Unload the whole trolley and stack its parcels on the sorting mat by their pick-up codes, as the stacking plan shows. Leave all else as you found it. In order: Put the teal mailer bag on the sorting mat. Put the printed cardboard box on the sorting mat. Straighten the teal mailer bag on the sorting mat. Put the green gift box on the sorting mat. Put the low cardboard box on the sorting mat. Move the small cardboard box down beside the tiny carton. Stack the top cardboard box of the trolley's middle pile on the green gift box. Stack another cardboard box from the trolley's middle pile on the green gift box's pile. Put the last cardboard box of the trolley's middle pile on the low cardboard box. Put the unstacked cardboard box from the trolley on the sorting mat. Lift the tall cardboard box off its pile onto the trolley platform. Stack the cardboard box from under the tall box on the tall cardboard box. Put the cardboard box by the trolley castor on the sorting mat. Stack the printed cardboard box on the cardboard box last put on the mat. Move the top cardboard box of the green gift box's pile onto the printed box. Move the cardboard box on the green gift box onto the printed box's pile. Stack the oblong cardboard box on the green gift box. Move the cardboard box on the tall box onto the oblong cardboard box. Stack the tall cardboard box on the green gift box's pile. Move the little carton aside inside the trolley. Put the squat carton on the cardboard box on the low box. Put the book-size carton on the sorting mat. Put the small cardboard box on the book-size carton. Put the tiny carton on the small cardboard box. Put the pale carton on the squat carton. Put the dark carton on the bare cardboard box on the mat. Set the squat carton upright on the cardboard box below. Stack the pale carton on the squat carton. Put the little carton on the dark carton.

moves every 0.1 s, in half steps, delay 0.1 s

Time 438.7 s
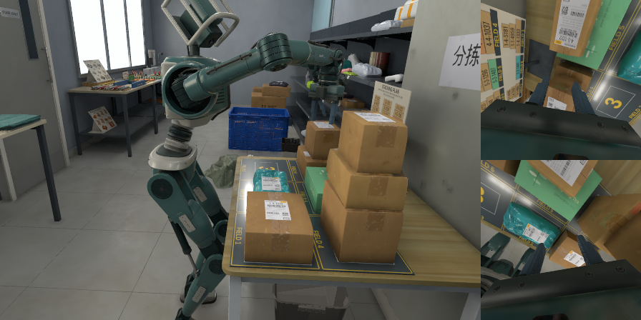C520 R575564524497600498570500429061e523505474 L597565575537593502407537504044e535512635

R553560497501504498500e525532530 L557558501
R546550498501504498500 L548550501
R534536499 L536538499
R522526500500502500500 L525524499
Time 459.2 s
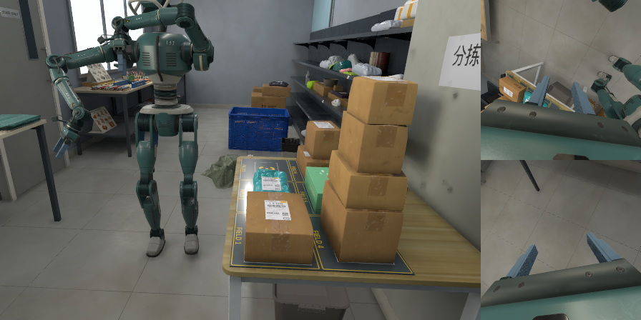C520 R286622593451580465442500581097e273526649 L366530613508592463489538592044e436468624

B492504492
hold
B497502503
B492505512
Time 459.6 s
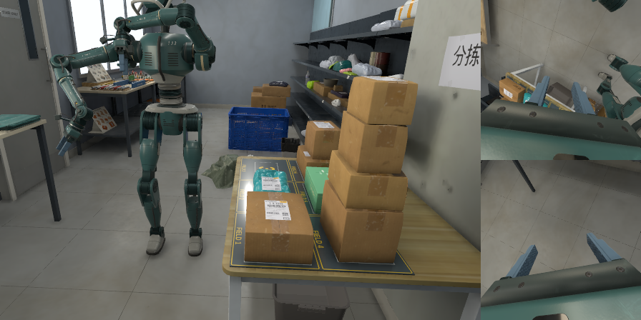C520 R285622600450580466444500583097e274526656 L366530618507593463491538592044e436468627

B485509521
B478513530
B473516537
B467519546
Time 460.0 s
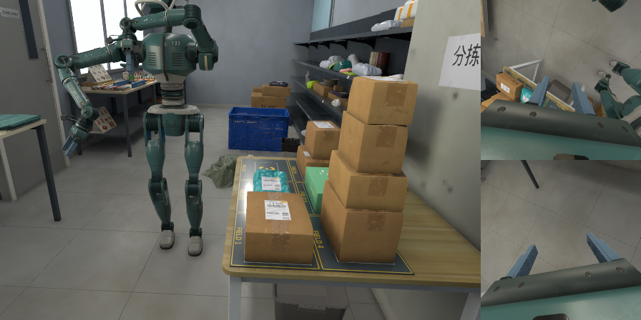C520 R298622599453580463438500579097e284526654 L377530622510593463485538591044e448468640

B462521553
B457524559
B454526564
B451527569
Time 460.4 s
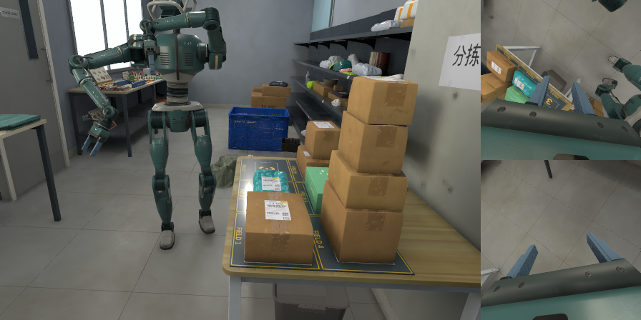C520 R323623601458580456428500569097e300526653 L398530635515593465472538588044e464468660

B447529574
B444530576
B443530578
B441531582
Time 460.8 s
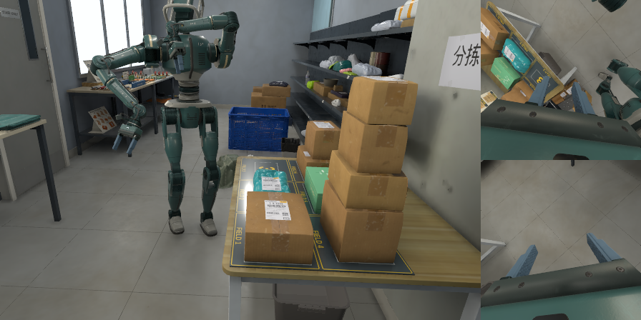C520 R360622610469580448414500551097e326526656 L426530660522593469453538580044e485468699

B441531582
B441532582
B443531579
B445530576
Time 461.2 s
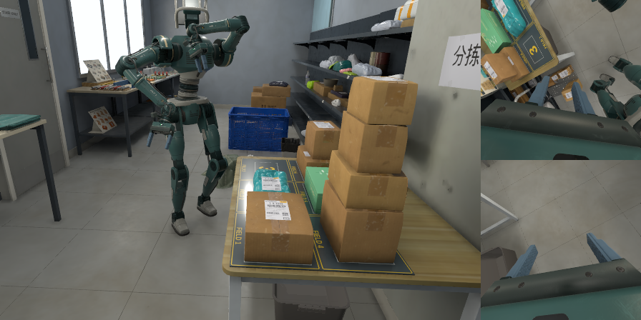C520 R404622634484580442403500526097e361526670 L452530700529593476433538564044e499468759

B447529574
B450527570
B453525564
B457524559
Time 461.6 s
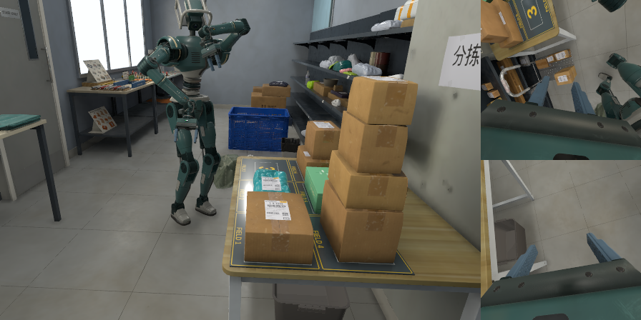C520 R429622657496580440400500506097e377526682 L464530732534593483422538549044e499468793

B463521552
B469518545
B473516538
B479513531
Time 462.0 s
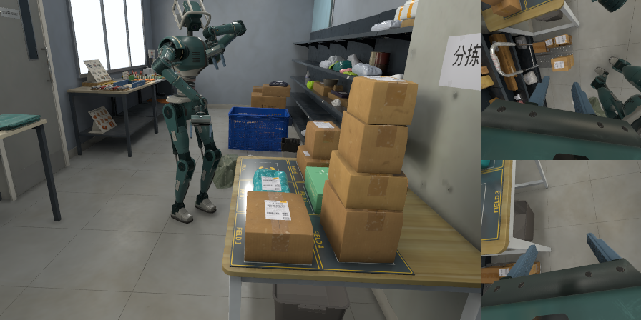C520 R447622682507580440401500488097e393526699 L468530761536593489414538535044e491468830

B485509522
B491506513
B497503506
B507506506
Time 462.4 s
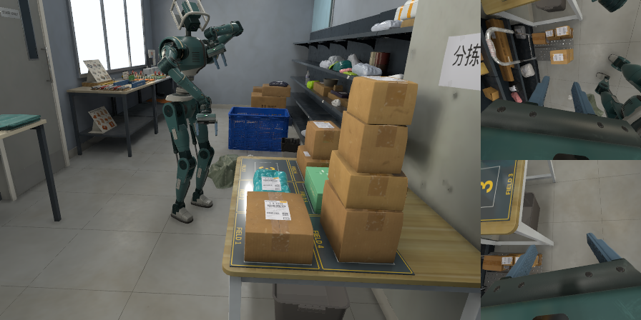C520 R452622691511580440402500482097e397526703 L469530772537593491412538529044e488468839

B519513514
B530522524
B537528530
B540531533
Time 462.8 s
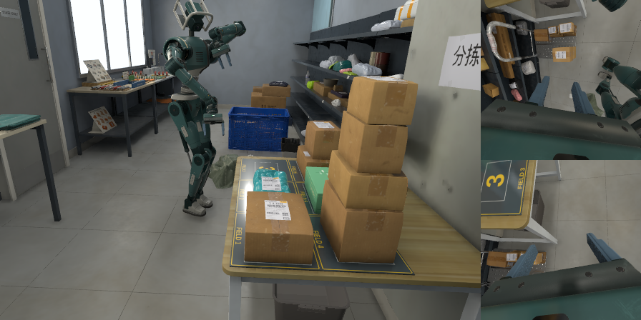C520 R471622695514580441403500477097e419526706 L483530777537592493411538525044e502468847

B539530532
B533525527
B524518520
B512509511
